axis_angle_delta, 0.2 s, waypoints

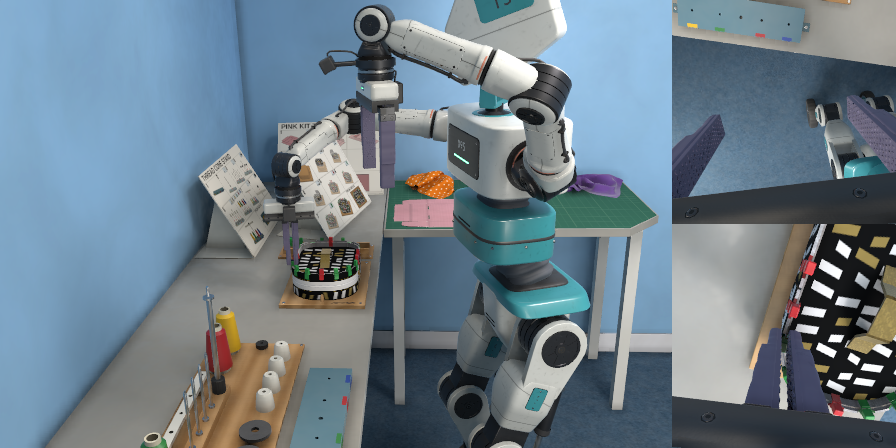R 552 -169 100, 1 0 -100, -99 10 -1, 7. L 430 330 462, 0 0 -100, 0 -100 0, 128. Base. Camera 705 1496 790, -15 -93 -34, -98 18 -4

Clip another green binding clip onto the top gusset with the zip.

right position: 0.0 -0.1 0.5; rotation: 0.15 0.98 0.09 0.7; gripper: 0.0
left position: 0.0 -0.1 0.1
base: 0.0 0.0 0.0
